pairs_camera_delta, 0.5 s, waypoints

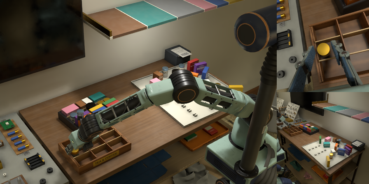R -266 236 1575, -37 41 84, 80 -32 51, 47. Base. Camera 1163, 3 -83 -56

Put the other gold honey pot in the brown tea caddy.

position x=+29 y=-40 z=-2 rotation rx=-0.8 ry=+0.4 rz=-0.6
